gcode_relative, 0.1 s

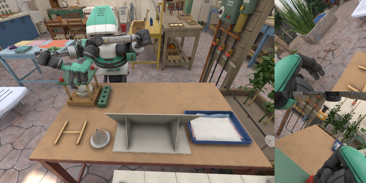R 463 -91 254, -14 28 -95, -15 94 30, 0, tips 21 43 80, 18 45 123, 6 44 75, -10 40 66, -22 38 59. L 650 -20 326, 18 -12 -98, -84 49 -22, 43, tips 15 -18 124, 24 -76 126, 6 -76 126, -10 -40 66, -22 -40 59. Base. Camera 1163 283 696, -77 -3 -63, -2 100 -3

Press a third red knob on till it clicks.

T1 G91 G1 X-0.2 Y-0.4 Z-1.2
T2 G91 G1 X0.0 Y0.0 Z0.0 A0.0 B0.0 C0.0 S42.3
